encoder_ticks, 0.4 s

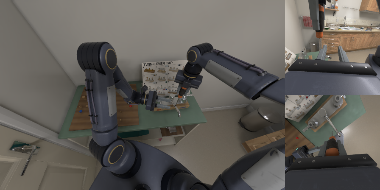R joints -14 36 33 78 -34 87 52, 457 -11 1157, 1 -1 -100, -2 -100 1, 29. L joints -8 32 -22 129 89 79 -163, 391 37 1099, 23 -97 -5, -97 -23 0, 36. Torso joints 577. Base. Head 25 52. Camera 41 33 1584, 56 27 -79, 43 -90 0
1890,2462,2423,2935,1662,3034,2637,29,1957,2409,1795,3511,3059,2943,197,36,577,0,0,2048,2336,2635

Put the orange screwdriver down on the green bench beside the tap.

1866,2432,2489,3024,1675,3021,2592,0,1958,2411,1795,3511,3060,2943,196,36,577,0,0,2048,2336,2635
